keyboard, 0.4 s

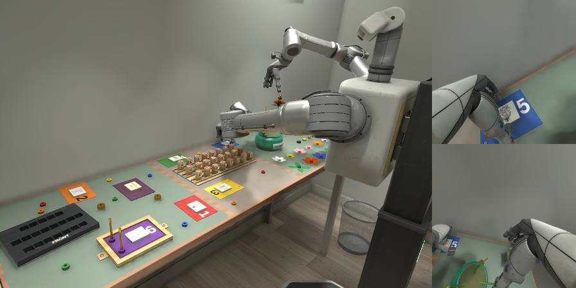R 291 252 1466, 0 100 0, -31 0 95, 104, tips 9 -10 133, 25 112 135, 7 113 135, -11 113 131. L 83 553 1468, 10 99 10, 70 0 -72, 34, tips 14 -16 125, 16 -85 126, 7 -47 80, -11 -43 71. Base. Camera 569, 2 36 93, 100 -5 0

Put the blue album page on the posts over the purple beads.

L> f4 x1 index 0 1 -1
